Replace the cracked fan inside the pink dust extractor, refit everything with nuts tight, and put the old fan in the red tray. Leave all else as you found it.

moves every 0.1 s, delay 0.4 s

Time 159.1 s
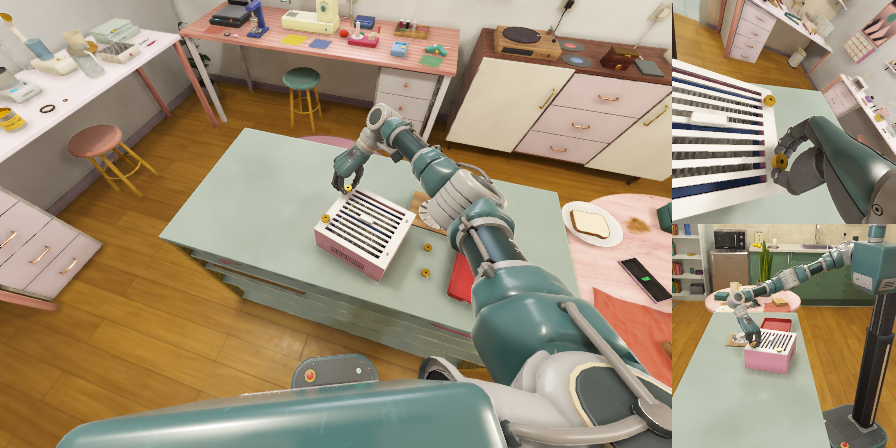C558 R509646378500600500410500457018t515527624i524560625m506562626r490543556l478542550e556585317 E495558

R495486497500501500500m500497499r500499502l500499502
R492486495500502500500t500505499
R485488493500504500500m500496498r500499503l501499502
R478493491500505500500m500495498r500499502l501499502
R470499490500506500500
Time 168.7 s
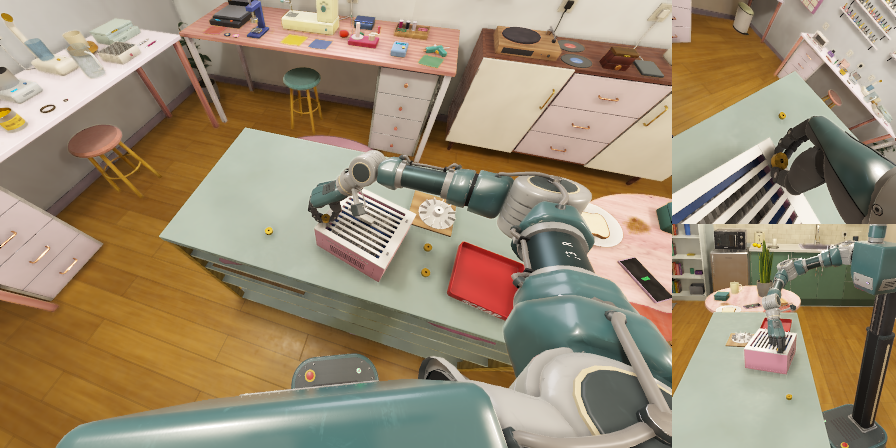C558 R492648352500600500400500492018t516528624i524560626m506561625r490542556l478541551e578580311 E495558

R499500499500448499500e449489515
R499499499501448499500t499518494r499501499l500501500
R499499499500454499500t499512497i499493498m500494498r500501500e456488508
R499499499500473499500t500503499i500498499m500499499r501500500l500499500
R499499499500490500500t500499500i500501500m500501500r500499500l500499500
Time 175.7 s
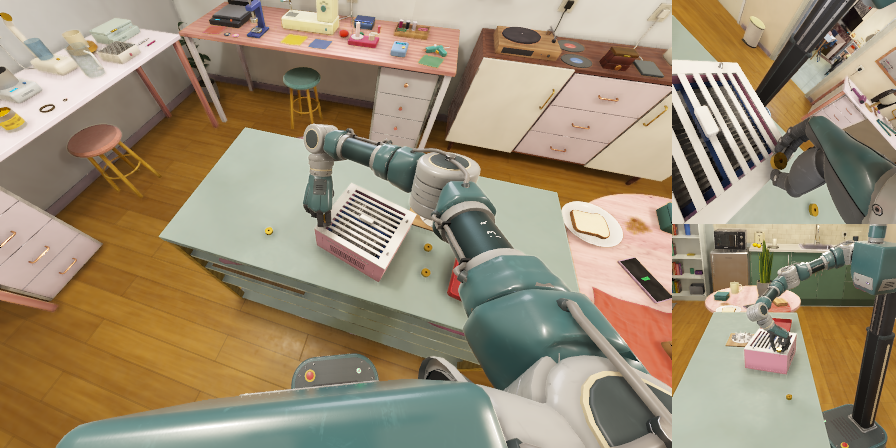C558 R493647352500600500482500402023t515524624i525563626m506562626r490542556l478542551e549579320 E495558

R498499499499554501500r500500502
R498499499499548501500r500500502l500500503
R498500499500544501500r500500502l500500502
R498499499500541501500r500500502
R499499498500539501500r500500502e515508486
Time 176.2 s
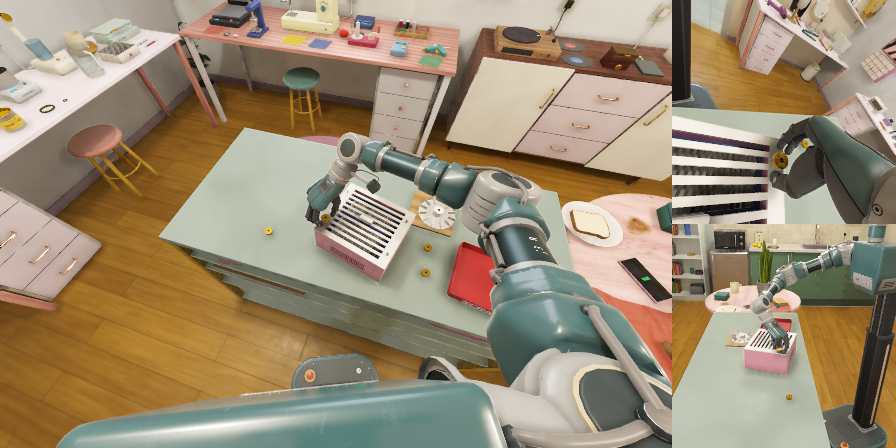C558 R492648352501600501411501454033t515523624i524570625m506570625r490540562l478540555e571582313 E495558

R499499499500539501500e508527480
R499500499500542500500r500500501e499545474
R499499500500547500500e487555470
R500499501500551500500e478551475
R501500501500554500500
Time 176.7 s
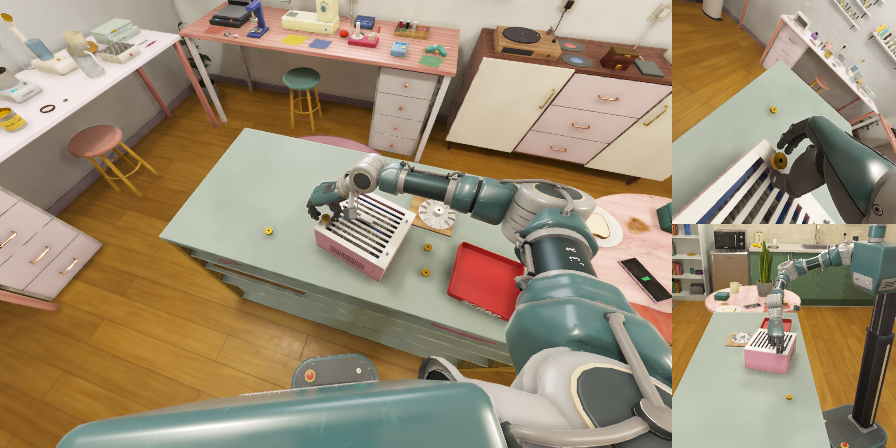C558 R492648352500600500408501539032t515523624i524570625m506570625r490540565l478539559e585586304 E495558

R501500500500556500500
R500501499499557500500
R500501499499557499500t500504500i500496500m500495500e446522501
R500501498499557499500
R500501497499545499500t500499500i500496500m500495500
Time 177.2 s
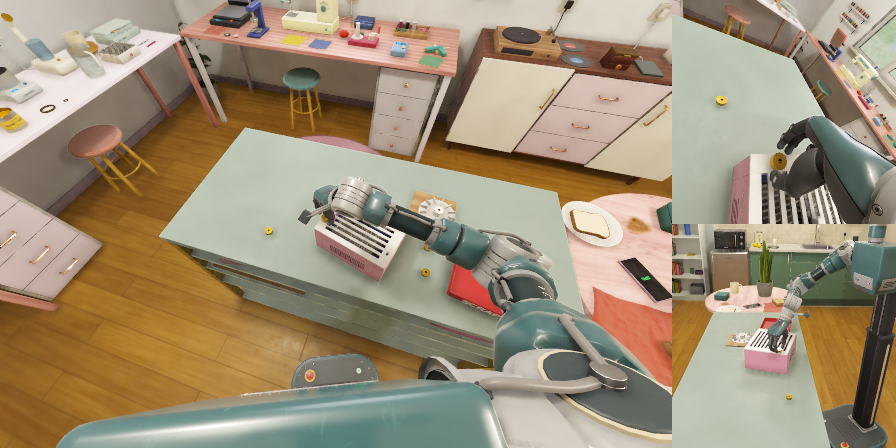C558 R492647353500600500463500593032t515523624i524570625m506570625r490540566l478539559e577605294 E495558

R499501497499524498500i500496500m500495500
Ri500496500m500495500
Ri500496500m501495500
Ri500496500m501495500
Ri500496500m500494499
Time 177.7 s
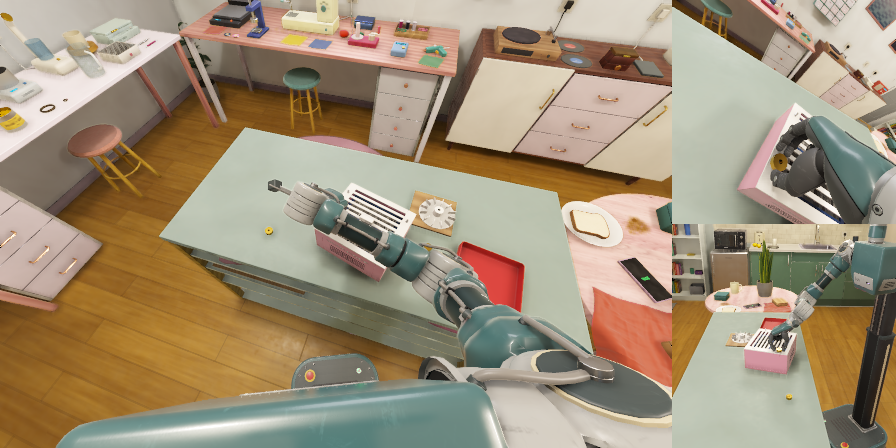C558 R493648352499600500560500580026t515524624i524566625m506565625r490540566l478539559e550617293 E495558

Rt500501500i499500500m500499499
Rt500506499i499499499m499497498r500500499
R498500498500496500500t501510499i499497499m500496498r500500497l501500497
R498500499500477500500t501511498i499495499m500494498e525494502
R497499499500456500500i499494498m500494497r500500497
R497499499501446500500t501507498i500495498r500500497l501501498
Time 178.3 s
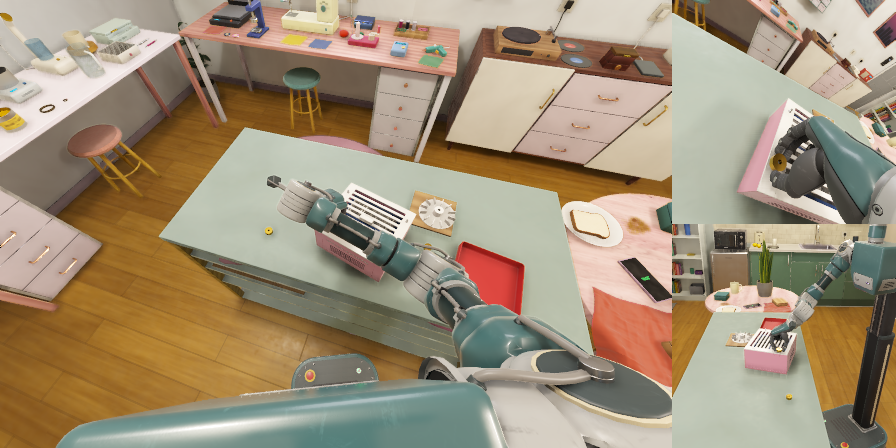C558 R493648352500600500562500579022t515523624i524561625m506559626r490540566l478539559e549617293 E495558

R497500499501444500500t500505499i500496499m500495498l501501498e553477500
R497500498500444500500t500506499r500500497l500500498
R497499497500445500500t500508499i499496499m500494498l500500498
R497500497500448501500t500509498i499495498r500501497l500500498
R498500497500451501500m499493497l500501498e523465515
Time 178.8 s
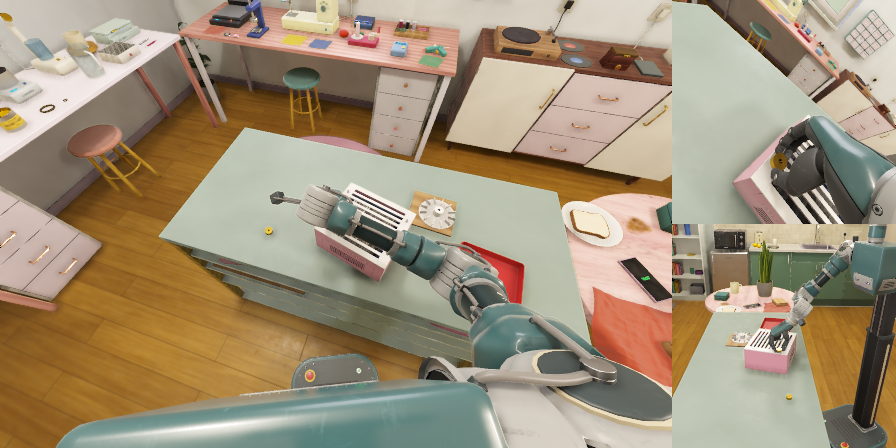C558 R492648352501600500503500600019t515526624i524561625m506559625r490540561l479540556e569610293 E495558

R498500496500454501500t501508498r500501498e515460522
R498500497500458500500r500501498l500501499e506458525
R499500497500460500500e496465524
R500500498500460500500
R500500498500458500500r499502499l500501499
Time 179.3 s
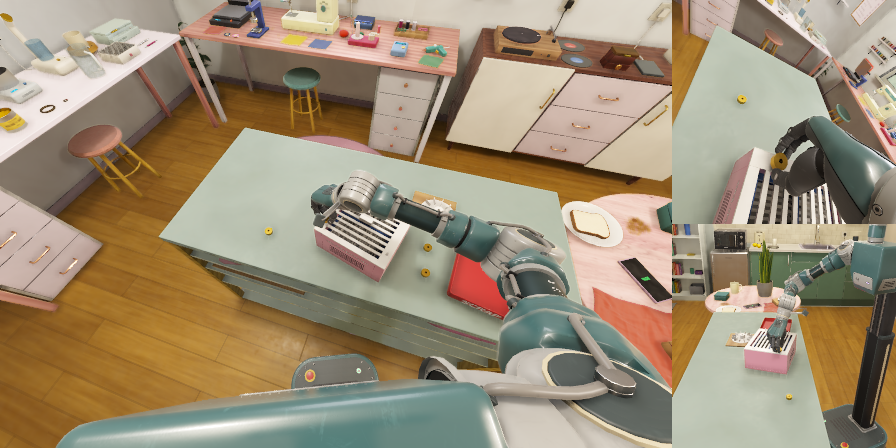C558 R492648352501600500420500559018t514527624i524561625m506559626r490541558l479540552e584592300 E495558

R499500498500455500500
R500500498500450499500t500507498i499496499
R500500498500446499500
R500500498500444500500t500508498i499495499e449492522
R501499498500444500500t500507499i499496499m500494498
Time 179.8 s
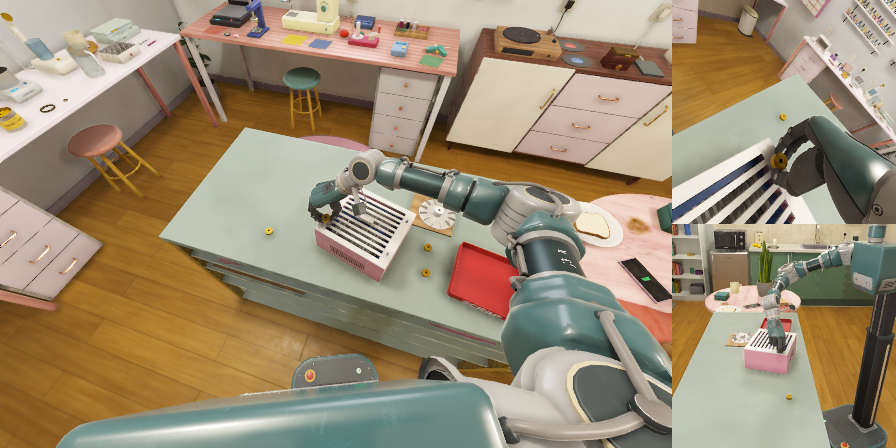C558 R492648352500600500400500496018t515526624i524561625m506559625r490542556l478541551e580584308 E495558

R501499499501444499500t500509499i499496499
R501499499501450499500t500506499i499497499m500496498
R500499499501470499500t500501499i500499499m500499499
R500500499501489499500t500499500i500501500m500501500
R500500499500497500500t499498500i500501500m500501500
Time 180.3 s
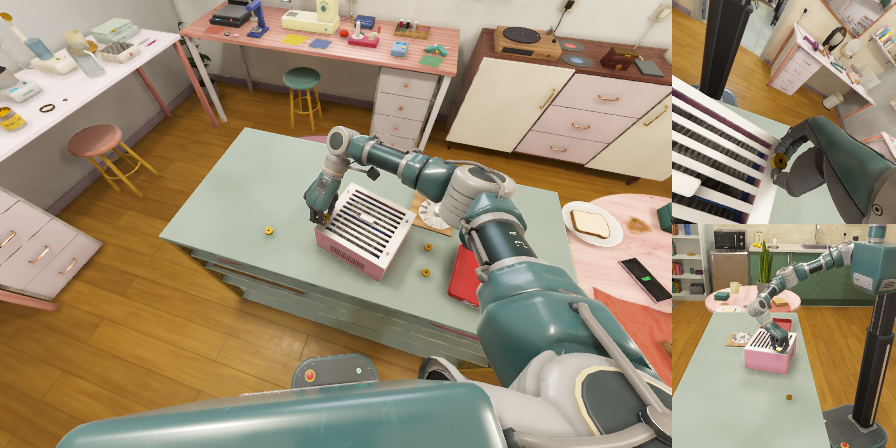C558 R492647351499600500448499415019t516526624i524561625m506559625r490543555l478542551e557582318 E495558

R500499499500506500500t499498500i500502500m500502500
R499500499500527500500t499497500i500502500m500502500e521502497
R499500499500546500500t500497500i500504500m500503500
R500499499500555500500t500499500
R499499499500557500500t500501500i500504500m500506500r500498504l500498503e553509482
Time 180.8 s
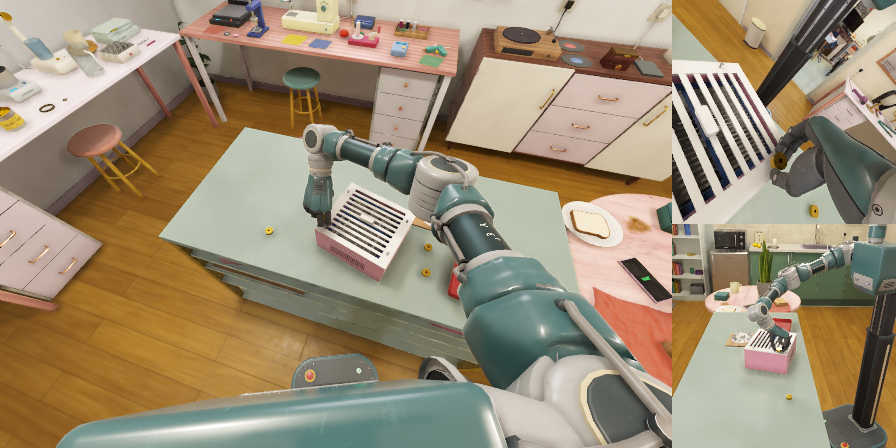C558 R493647351500600499492499400022t516525624i524563625m505561626r490543555l478542551e545580321 E495558

R498499499500557501500t500502500i500503500m501506499l500499503
R498499499500556501500r500499503l501497504
R498499499500551502500r500499505l501499504e539499481
R498499499500546501500
R498499499500543501500r500499504l500500503
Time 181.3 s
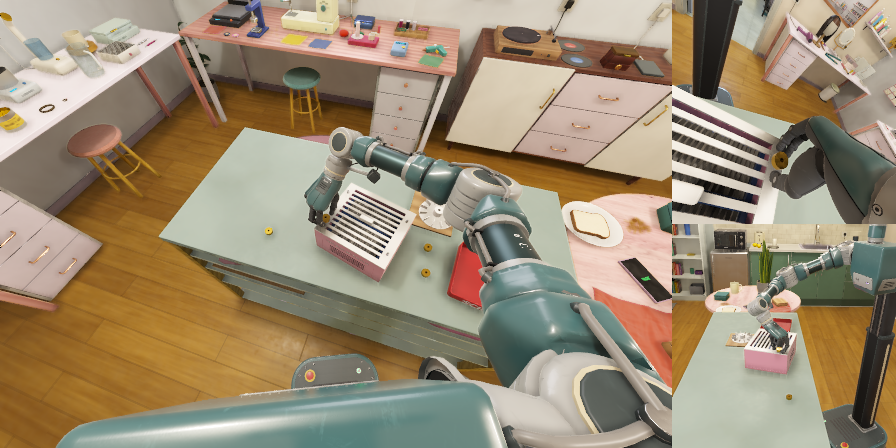C558 R492647352501600500426501433029t515522624i524567625m505565626r490542556l478541551e564583315 E495558

R498499499500541501500r500500502e516513483
R499499498500540501500r500500502l501500502e508531477
R500500499500543501500r500500502e497547471
R500500500500548500500e487548473
R500500500500553500500
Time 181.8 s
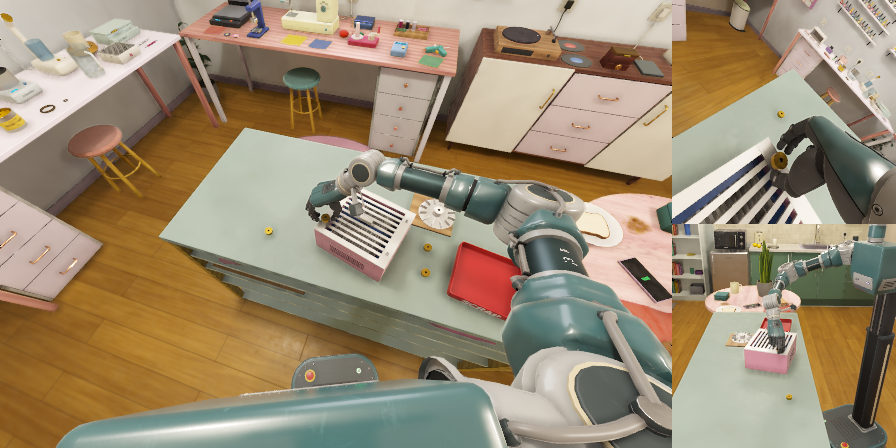C558 R492648352501600500403501525031t516524624i524569625m506570625r490540564l478539558e584584305 E495558

R500499501500556500500
R500500500500557500500
R500500499500557500500e452526499
R500500498499557499500t499504500i500496500m500496500
R500500498499556499500
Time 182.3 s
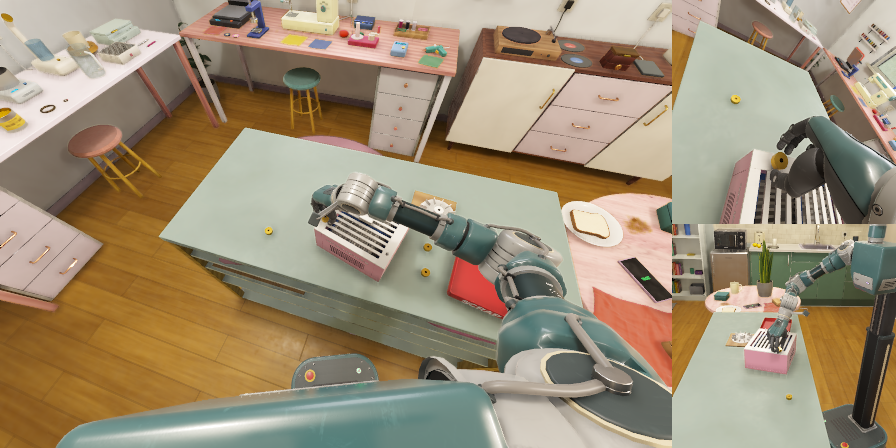C558 R492648352500600500456500590031t516524624i524569625m506570625r490540566l479539559e576606294 E495558

R499501497499542499500t500499500i500496500m500496500
R499501498499521499500i500496500m500496500
R500500499i500496500m500496500
Ri500496500m500496500
R499500498500500499500i500496500m500496500
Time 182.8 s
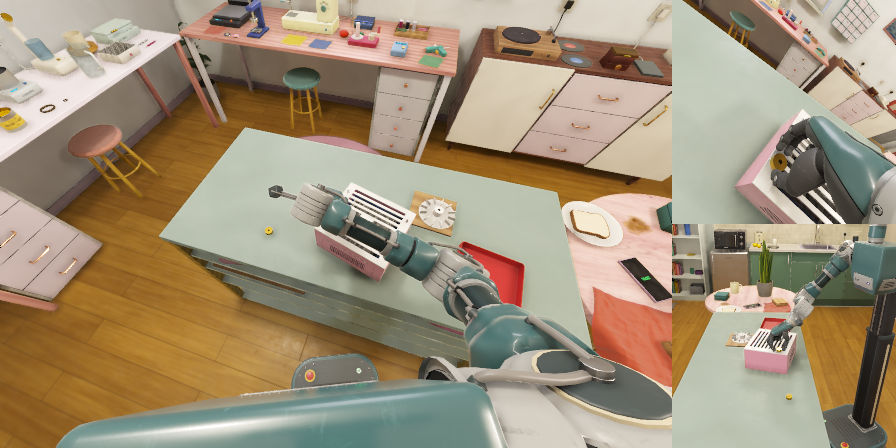C558 R493647353499600500546500589027t514525624i524566625m506567625r490540566l479539559e555616293 E495558

Ri500495500m500496500
Ri499500500m500496500
R498500499500485500500t500504499i499499499m500499499e516495502
R497500499500463500500t501508499i499497499m500498499r500500498l500500499
R498499498500449500500t501510498i499495498m500497498r500500497l500500497
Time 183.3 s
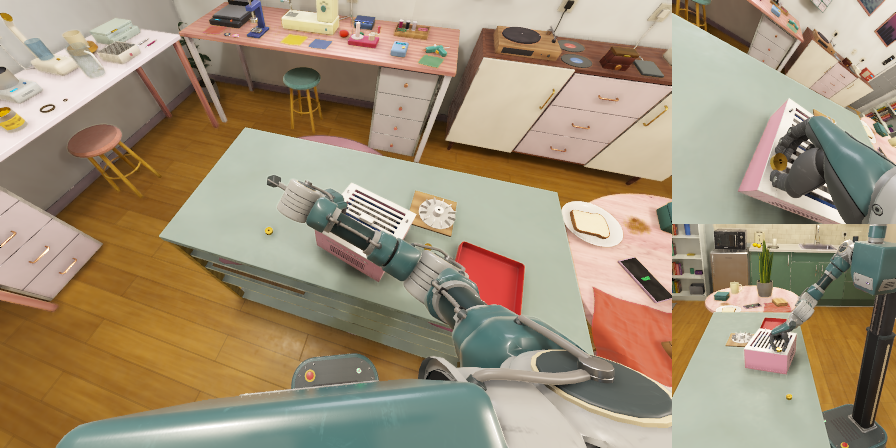C558 R493647352500600500562500579022t515523624i524561626m506561625r490540566l479539559e549617293 E495558

R498499498501445500500t500507499i500496499r500500497e554480501
R498499498501444500500t499507499i499494498m500496498r500500497l501501497
R498499498500444500500t499507499i499493498m500495498r500500497
R498500498500447500500t500508498i499492498r500500497l501501498
R498500497500450501500t500509498m499494498r500500497l500500498e526465513
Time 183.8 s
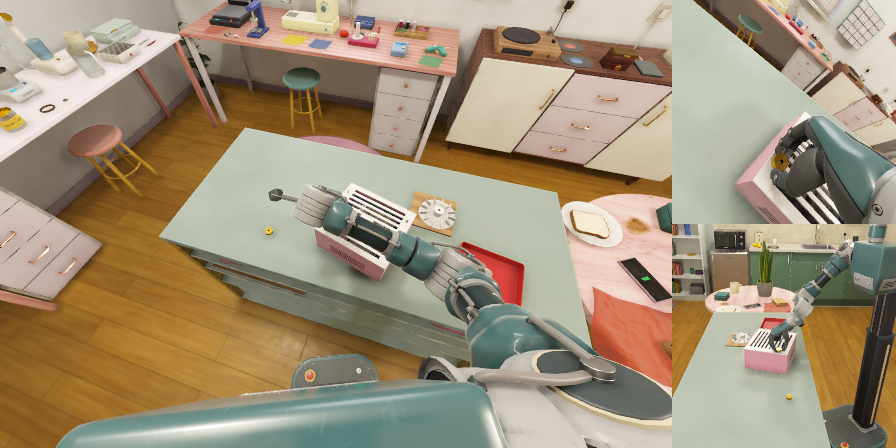C558 R493648352500600500522500598020t516526624i523561626m506560625r490540564l479539558e562614293 E495558

R498500497500453501500l500500498e518461519
R498500497500457501500t502509498r500501497l500500498e509458524
R499500498500459500500l500501498e501460525
R500500499500460500500t502508498i499494498m500496498
R500500499500459500500t501509498m500495498r500501499l500501499
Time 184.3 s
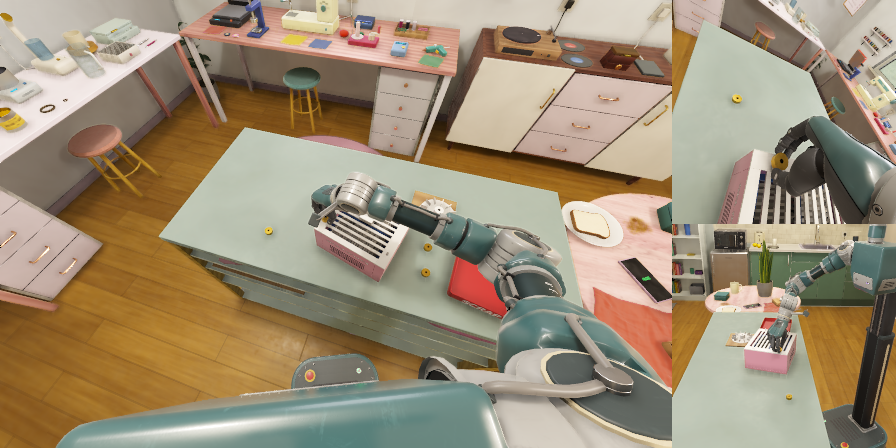C558 R492648352501600500424501565019t514527624i524561626m506560625r490540559l479540554e583594299 E495558

R500499498500457500500i498493497
R500499498500453500500t499507499i498493498m500496499r500501499
R500500498501448500500t499506499i499494498m501497499r500501499e458497522
R499500498501444500500t499507499i499493498r499502499
R500499499501444499500t500509498i499492498m500496498
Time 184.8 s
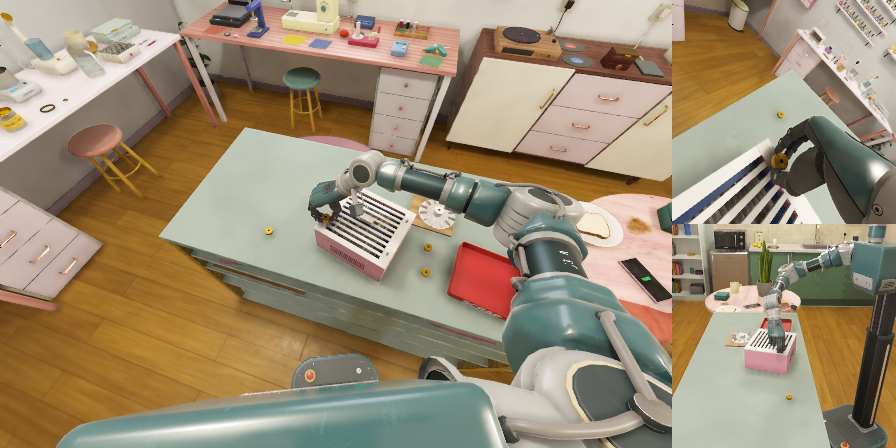C558 R492648352500600500400500495018t516527624i524561626m506559625r490541557l478542551e578584309 E495558

R500499499501444499500m500495498
R500499499501445499500t500508498i498493498m500496498
R500499499500462499500t500503499i499497499m500498499e463490508
R500499499500483499500t500499500i500501500m500501500
R500500499501495500500m500502500
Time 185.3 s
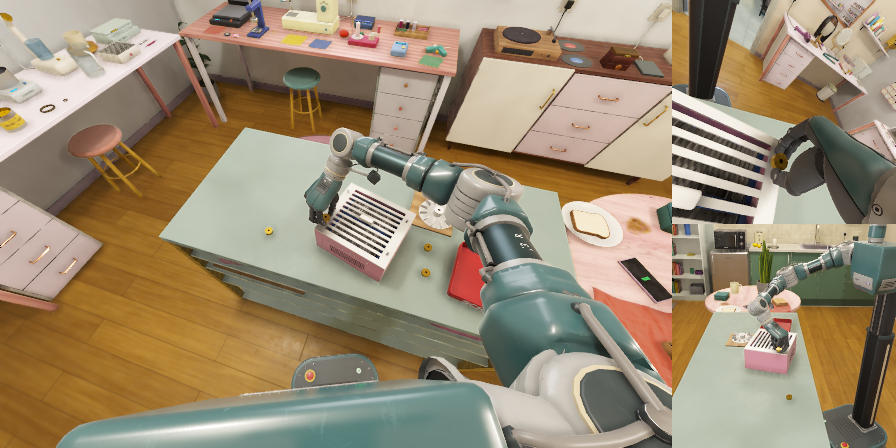C558 R492647351500600500440500420019t516526624i524561626m506560625r490543556l478542551e559582317 E495558

R500500499501500500500t500498500i500502499m500502500
R499500499500518499500t500498500m500502500
R498500500500540499500t500496500i500505500m500505500r500499500
R499500499500553500500t499497500i500507500m500508500r500498504l500500503e547510488
R500499499500556501500t499500500l500499504
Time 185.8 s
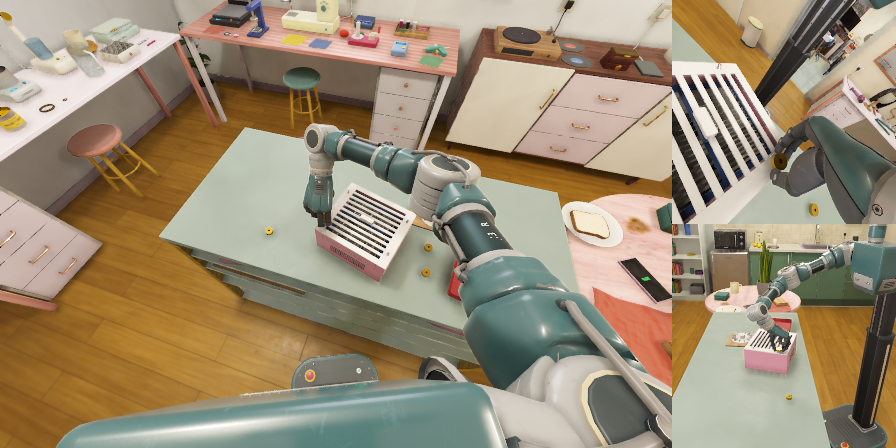C558 R493647351499600500491500400022t516525624i524562626m506561625r489543556l478542551e545579321 E495558

R499499499500556501500r500499507l501497504
R498499499500556501500t500502500r500500504l501498504e548505479
R498499499500552501500r500500503l500500503
R498500499500547501500r500500502l500500503
R498500499500544501500r500500502
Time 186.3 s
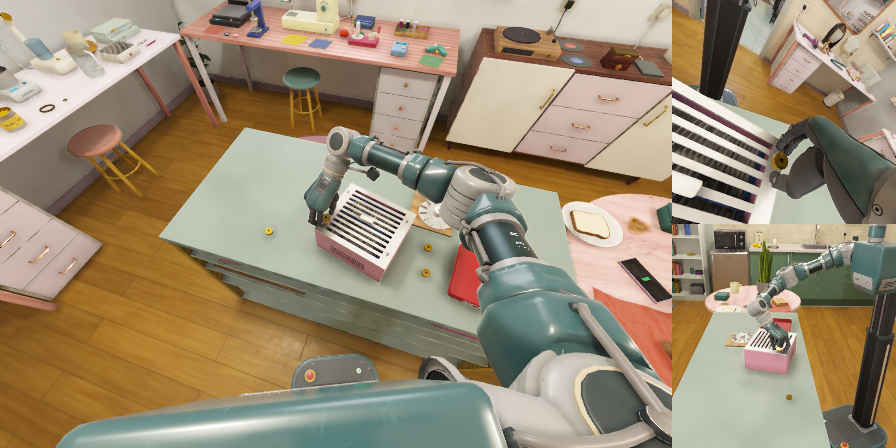C558 R492648351501600500430500428032t515522624i524569625m506569625r490541559l478541554e562583316 E495558

R498500498500541501500e518503487
R499499498500540501500r500499501l501500501e510520482
R499499499500542501500r500499501e501539474
R500500500500547500500e491548472
R500500501500551500500
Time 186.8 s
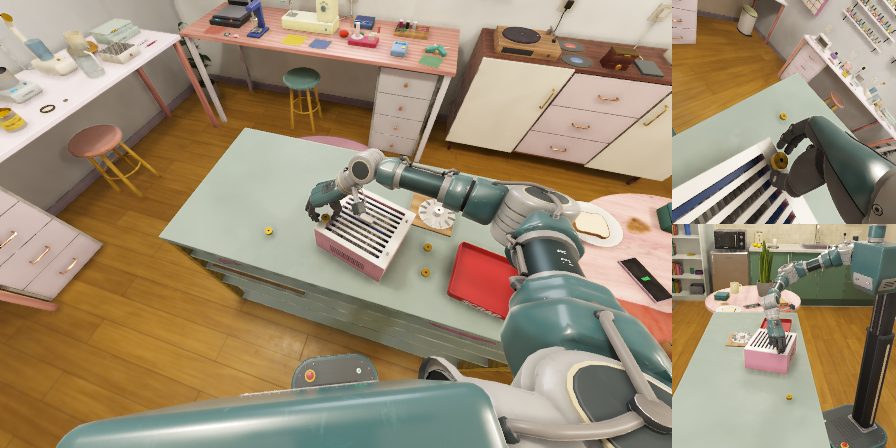C558 R492648352501600500401501513032t515524624i524570625m506570625r490541564l478539559e582583307 E495558

R500499501500554500500
R500499500500556500500
R500500499499557499500
R500500499499557499500t500503500i499496500m500496500
R500500498499556499500t500504500i499495500m500495500
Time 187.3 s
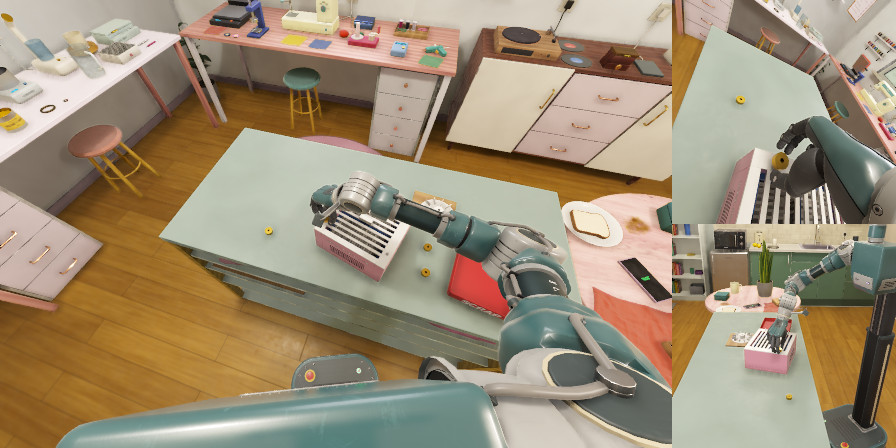C558 R492648352500600500449500586032t515524624i524570625m506570625r490540566l479539560e578604295 E495558

R500500497499550499500t500501500m500495500e449511502
R499500498499530499500t500499500i500495500m500495500
R499500499i500496500m500495500
R500500498500502499500i500495500m500495500
R499500498i500495500m500499500
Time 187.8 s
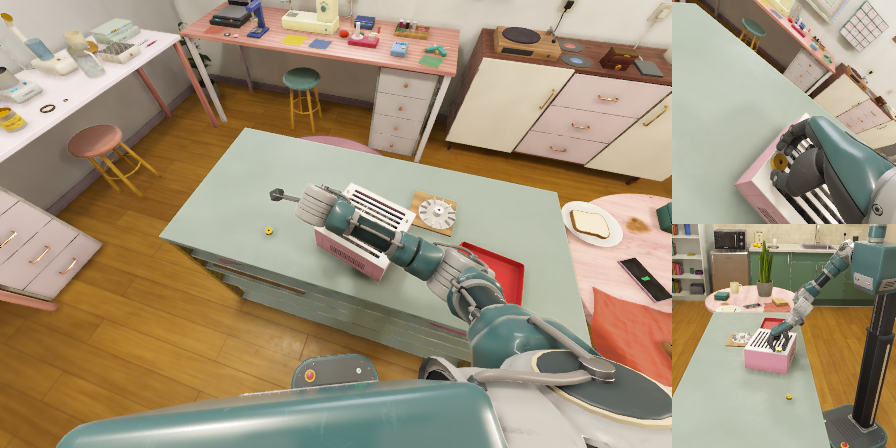C558 R493647352499600500547501588026t515525624i523566625m506566625r490540566l479539560e552616293 E495558

Ri500497500m500501500
Rt501505499i500499499m500497499l500500499
R498500498499494499500t501508499i499498499m500496499r500500497l500500497
R498500499500475499500t501508498i499497498m500495498
R498499499501457500500i499496499r500500497l501501497
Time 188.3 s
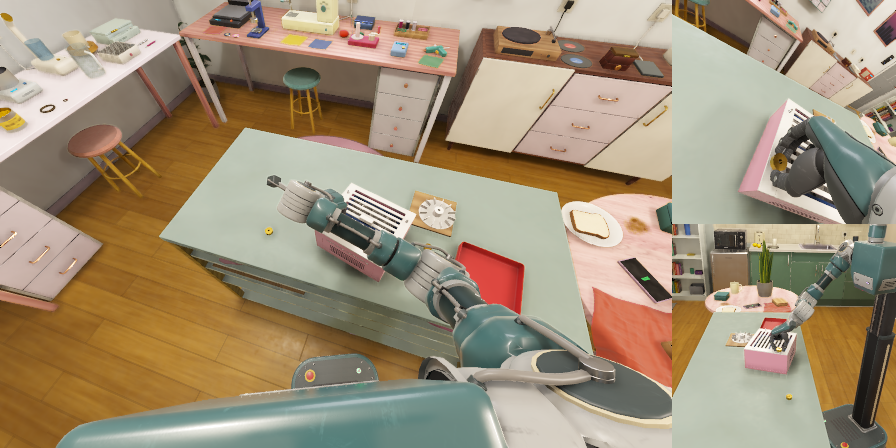C558 R493647352499600501562500578022t515524624i524561626m506561626r490540566l479539560e549617293 E495558

R499499498501450500500m500495498r500500497l501501498e552484500
R499499498500449500500t499507499i500496499m500494498l501501498
R498500499500449500500t498508498i499495498r500500497l500500498
R498499498500449500500t498509498m499494497l500500498
R499499498501449500500r500501497l500500498
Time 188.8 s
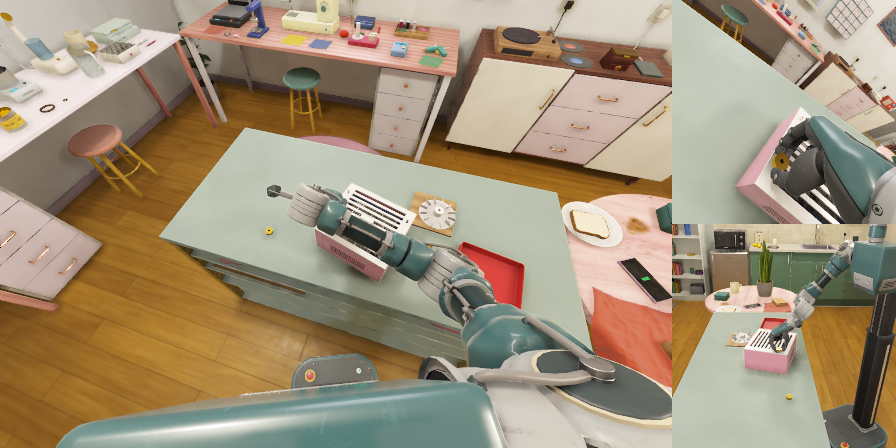C558 R492648352500600500524500597019t516527624i523561625m507561625r490540562l479540556e564613293 E495558

R499500498501450501500l500501498
R499499499500453501500r500501498l500501498e517466517
R500499499500456500500
R500499499500458500500
R500499499500458500500i500496499r500501499
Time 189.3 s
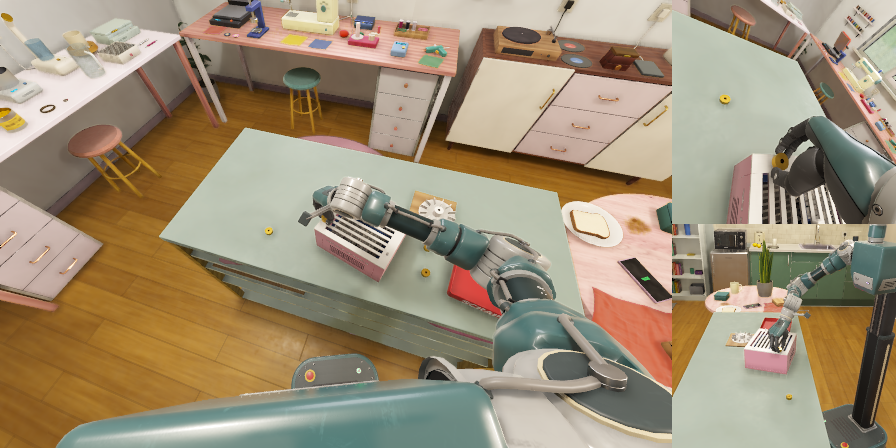C558 R492648352501600500436501576019t515527624i523560625m506561625r490540558l478540553e582599296 E495558

R499499500500456500500
R499499500500453500500
R499499499500450500500t498509498r499502499
R499499499500448500500
R499499499500448499500
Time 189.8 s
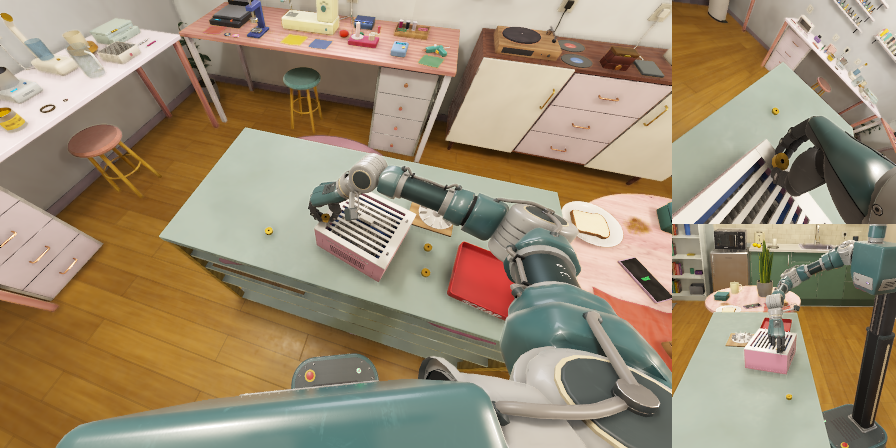C558 R492648352501600500400501507019t515527624i523560625m506561625r490542556l478541551e579590305 E495558

R499499499500448499500e451485522
R499499499500448499500
R499499499500448499500e451483515
R499499499500458499500t498505499i500498499m500497499
R498498499500477499500t500501500i500499500m500499500
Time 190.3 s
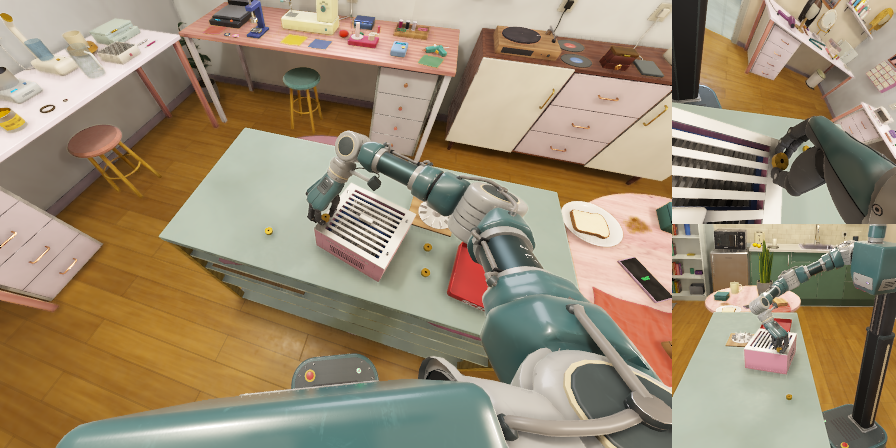C558 R492647351500600500434500425019t516527624i524560625m506561625r489543556l478541551e558586316 E495558

R498499499500492500500t500499500i500501500m500501500
R499499499500497500500t499498500i500501500m500502500
R499499498500508499500t499498500i500502500m500502500
R498499498500529499500t499497500i500502500m500503500
R499500499500545500500t500497500i499503500m500503500e537510491
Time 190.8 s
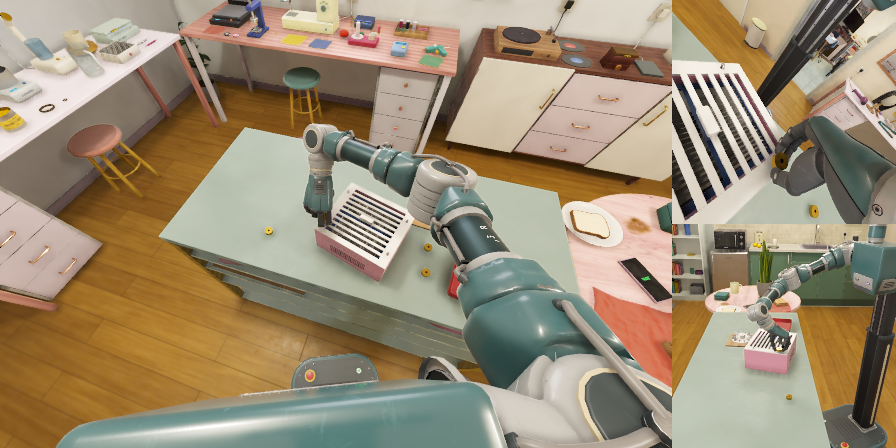C558 R493647351500600500495500400020t516527624i524561625m506561625r489543556l478541551e544581320 E495558

R500500499500550500500
R500499499499551500500t500501500i500504500m500504500r500499502l500500502
R499499499499552501500i500504500r500498504e546509481
R499499500500552501500m500503500r501497505l501498505
R499500499500552501500i500502500r500499505l501499503
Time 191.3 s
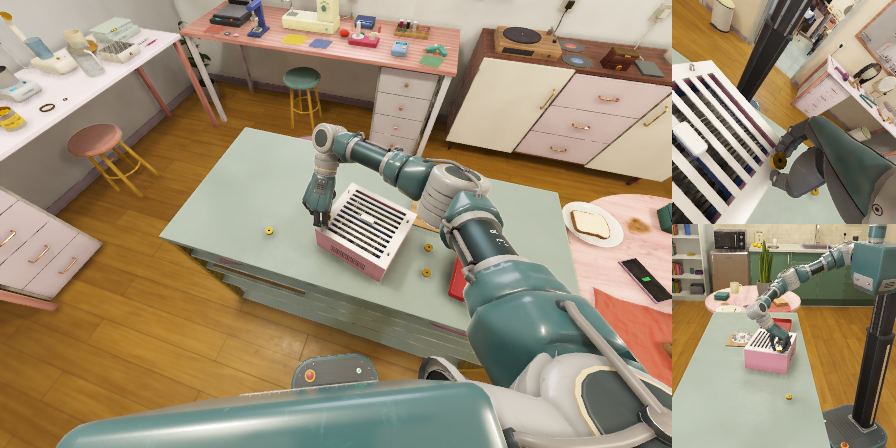C558 R493647351500600501453501412028t516523624i524565625m506566625r489543556l478541551e557584317 E495558

R499499499500551501500t499500500r500500504l501498504
R499499499500548501500r500501503
R498500499500546501500r500500502l501499503e516520477
R498500499500547501500r500500502l500500502e503542468
R500500500500549500500e492549466
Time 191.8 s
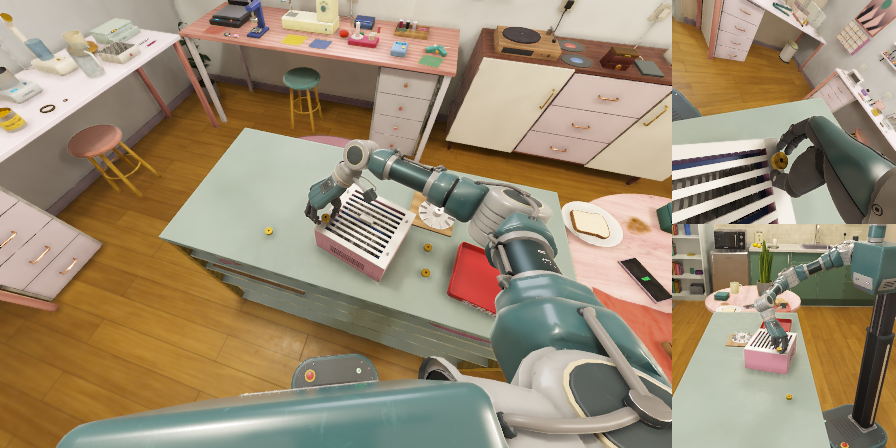C558 R492648352501600500401501487031t516524624i524569625m506570625r490541562l478540556e579588306 E495558

R501499501500551500500r500499501
R501500500500552500500r500499501
R500500500500552500500
R500500500499552500500
R500500499499552499500
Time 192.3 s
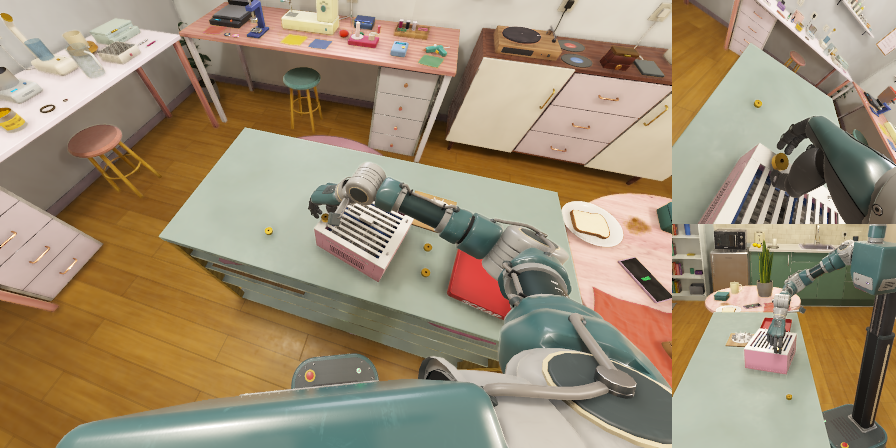C558 R492648352500600500426500568031t515524624i524570625m506570625r490541565l478539559e579605293 E495558

R500500498499552499500t500503500i500497500m500497500
R500500498499552499500t500499500i500496500m500495500e447513501
R500501498499547499500t500499500i500496500m500495500
R499501498499529498500i500496500m500495500
R499500497499511498500i500496500m500495500
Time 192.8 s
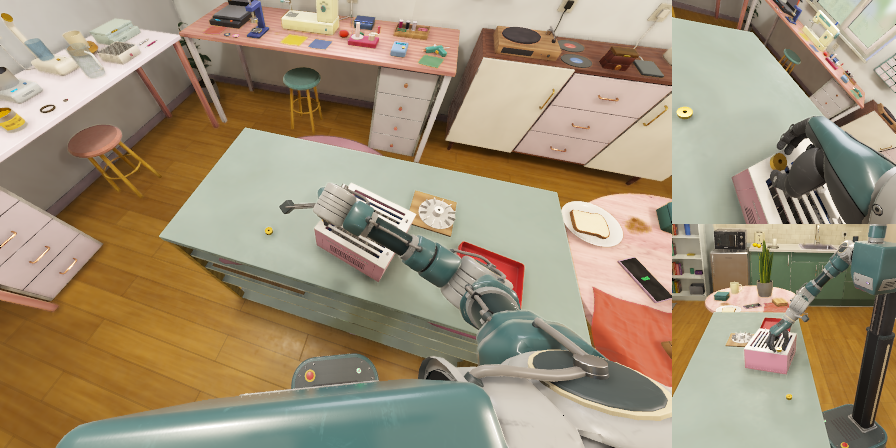C558 R492647353499600500512500599031t515524624i524570625m506570625r490540566l478539560e559618288 E495558

Ri500495500m500495500
Ri500495500m500495500
R499500499i500495500m500495500
Rt500501500i500499500m500499500
R498500498500495500500t501505499i499498499m500498498r500500499
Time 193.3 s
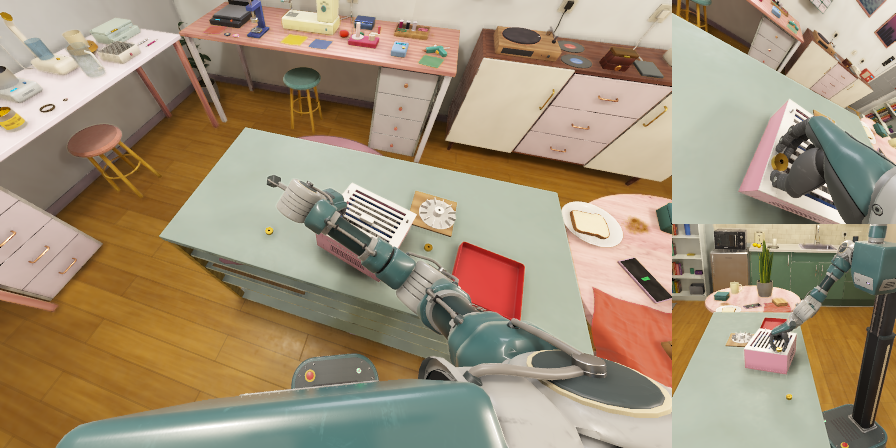C558 R493647352500600500562500579024t515523624i524563625m506562625r490540566l478539560e545621289 E495558

R497500498500477500500t501510498i499496498m500496497r500500497l501501498
R497500499500458500500t501510498i499495498e544492501
R497500499501449500500m500495498r500500497l501500497
R497500498501448500500t500507499r500500497l501500498
R497500498500448500500r500500497l500500498
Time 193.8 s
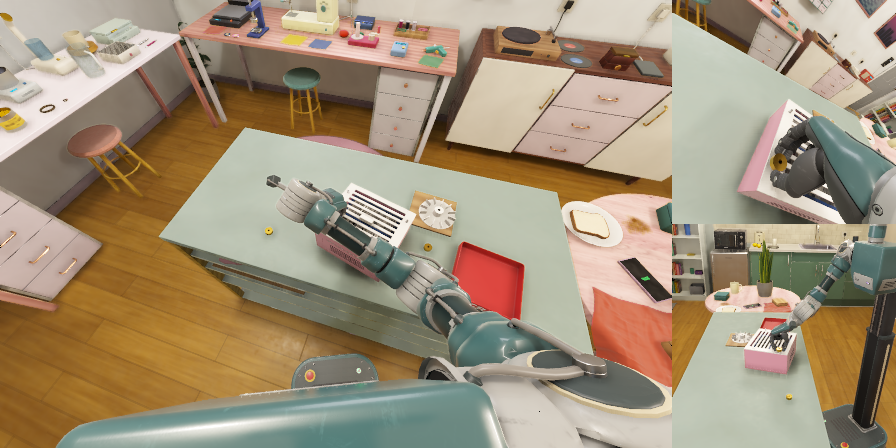C558 R493647352500600500560500580021t515524624i524561626m506559626r490540566l478539560e546620289 E495558

R497500498500448500500r500500497l500500498
R498500497500448501500
R498500497500449501500r500501497l500501498
R499500497500451500500
R499500497500453500500l500501498e508470522
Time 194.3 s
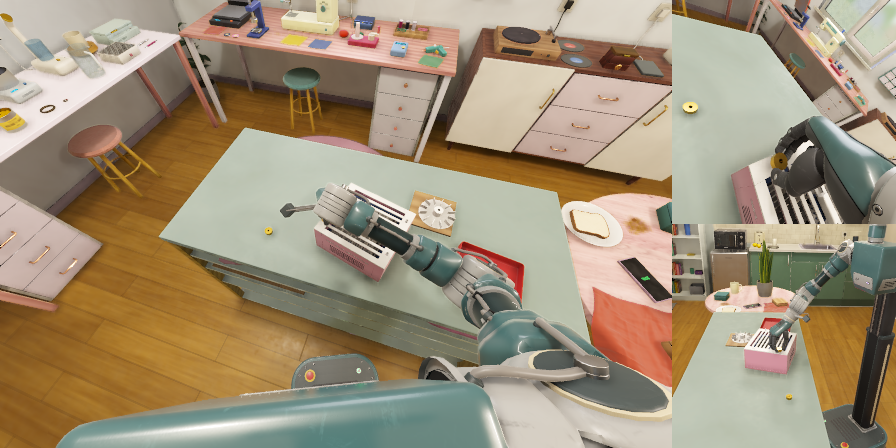C558 R492648352501600500468501595019t515526624i524561625m506559625r490540561l479540555e573611290 E495558

R499500497500454500500r500501499l500501498
R499500497500454500500t501507499r500501499
R500500497500452500500l500501499
R500500498500449500500r499501499
R500500498500448500500
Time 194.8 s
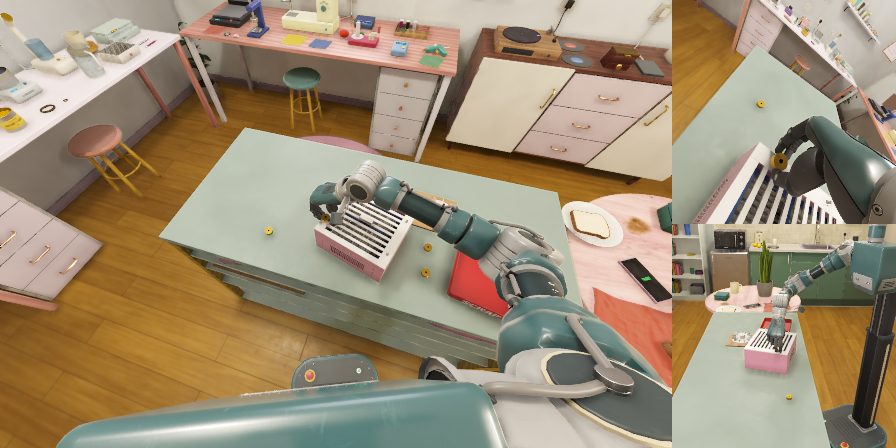C558 R492648352501600500409501540019t514526624i524561625m506559625r490541558l478541553e581598297 E495558

R500500498500448499500
R500500498501447499500
R500500498501447500500e453480522
R501500499500448500500
R501499499501448499500
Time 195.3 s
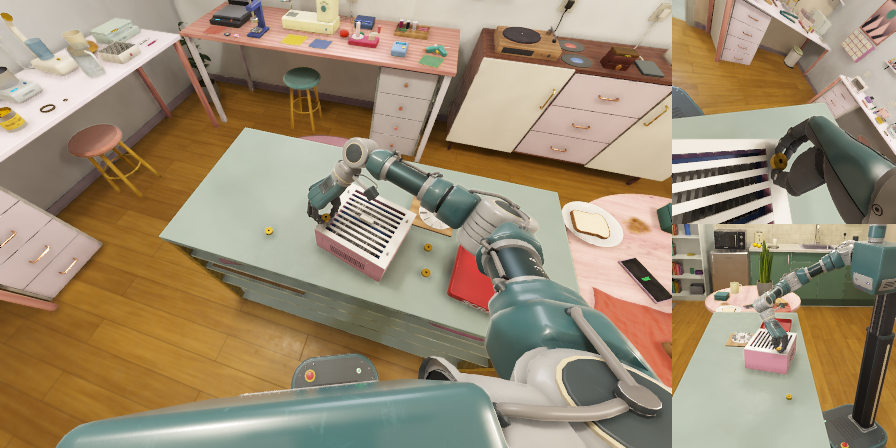C558 R492647351500600500411500454019t515526624i524561625m506559625r490542556l478542551e569592309 E495558

R501499499501461499500
R500500500500481499500
R500499499
R500497499
R499497500501500500500
